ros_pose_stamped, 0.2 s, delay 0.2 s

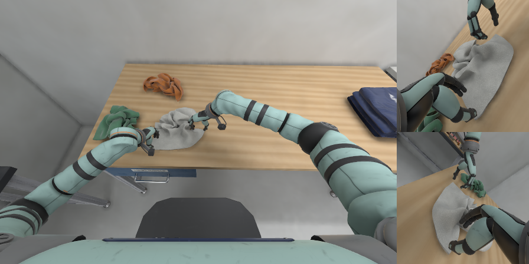R 484 -2 856, 0 0 -100, 19 98 0, 40, tips 12 13 104, 18 66 105, 3 66 105. L 423 198 843, 2 0 -100, -98 22 -2, 38, tips 13 -14 104, 18 -64 105, 4 -65 106. Base. Head 0 53. Camera 105 1 1409, 54 0 -84, 0 -100 0
right_pose: {position: {x: 0.4843, y: -0.0020, z: 0.8564}, orientation: {x: -0.098, y: -0.995, z: 0.000, w: 0.002}}
right_gripper: {position: 0.0400}
right_thumb: {thumb_x: 0.0124, thumb_y: 0.0132, thumb_z: 0.1043}
right_index: {index_x: 0.0175, index_y: 0.0657, index_z: 0.1050}
right_middle: {middle_x: 0.0033, middle_y: 0.0659, middle_z: 0.1051}
left_pose: {position: {x: 0.4226, y: 0.1975, z: 0.8427}, orientation: {x: -0.624, y: 0.781, z: -0.007, w: 0.009}}
left_gripper: {position: 0.0381}
left_thumb: {thumb_x: 0.0126, thumb_y: -0.0139, thumb_z: 0.1043}
left_index: {index_x: 0.0179, index_y: -0.0644, index_z: 0.1052}
left_middle: {middle_x: 0.0035, middle_y: -0.0647, middle_z: 0.1055}
base: {forward: 0.0000, left: 0.0000, turn_left: 0.000}
head: {pan: 0.000, tilt: 0.920}

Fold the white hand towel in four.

right_pose: {position: {x: 0.4862, y: 0.0008, z: 0.8409}, orientation: {x: -0.098, y: -0.995, z: 0.000, w: 0.002}}
right_gripper: {position: 0.0399}
right_thumb: {thumb_x: 0.0126, thumb_y: 0.0134, thumb_z: 0.1043}
right_index: {index_x: 0.0175, index_y: 0.0658, index_z: 0.1050}
right_middle: {middle_x: 0.0033, middle_y: 0.0660, middle_z: 0.1051}
left_pose: {position: {x: 0.4249, y: 0.1975, z: 0.8321}, orientation: {x: -0.624, y: 0.781, z: -0.007, w: 0.009}}
left_gripper: {position: 0.0383}
left_thumb: {thumb_x: 0.0127, thumb_y: -0.0137, thumb_z: 0.1043}
left_index: {index_x: 0.0179, index_y: -0.0645, index_z: 0.1051}
left_middle: {middle_x: 0.0036, middle_y: -0.0648, middle_z: 0.1055}
base: {forward: 0.0000, left: 0.0001, turn_left: 0.000}
